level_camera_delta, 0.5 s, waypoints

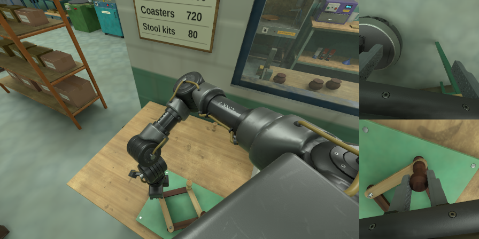R -85 675 230, 1 100 -1, -7 1 100, 25. L -530 603 -77, 0 100 0, -63 0 78, 110. Base. Camera 766, 0 72 69, 100 0 0

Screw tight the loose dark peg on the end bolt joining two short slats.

R500500501501628501475 L500500500 B500500500
